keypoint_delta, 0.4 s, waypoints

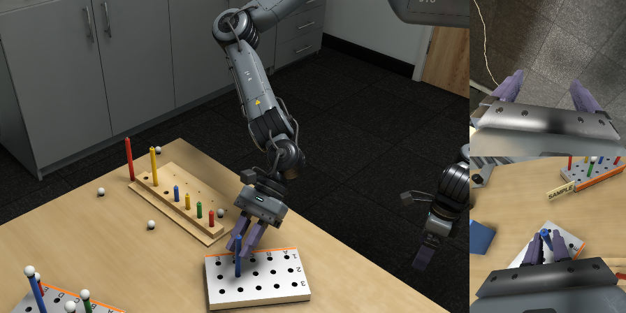R 18 748 706, -47 64 -61, -80 0 61, 23. L 466 891 837, -16 99 -5, 45 12 88, 94. Base. Camera 1594, 1 59 81, 100 -1 0

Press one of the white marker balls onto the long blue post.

R500464504507500493488500510 L500500500 B500500500
